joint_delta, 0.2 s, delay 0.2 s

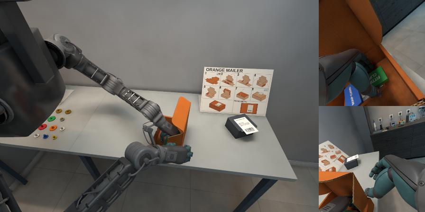R joints 28 41 -44 110 26 -47 89, 584 -94 1041, 22 71 -67, 95 -31 -1, 34, tips 15 22 124, 21 71 125, 4 72 125, -12 72 122. L joints 30 19 -51 92 14 -65 35, 554 32 894, 0 0 -100, -95 30 0, 62, tips 15 -5 125, 21 -82 126, 4 -82 126, -12 -81 122. Torso joints 464. Base. Camera 511 -482 1607, -1 75 -66, 100 0 -2

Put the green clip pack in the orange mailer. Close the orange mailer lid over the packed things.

R500500500500500500500499t500500500i500500500m500500499r500500500 L501501501503501497500498t500495500i500498500m500498500r500496499 B500500500
